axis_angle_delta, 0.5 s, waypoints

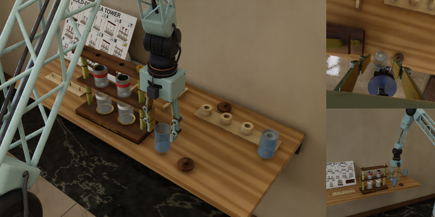R 693 -24 115, -1 0 -100, -21 -98 0, 80. Base. Camera -164 -387 957, 72 30 -63, 39 -92 0

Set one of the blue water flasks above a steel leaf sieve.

position: 0.0 0.0 -0.1; rotation: -0.15 -0.99 0.04 0.2; gripper: 4.7
base: 0.0 0.0 0.0
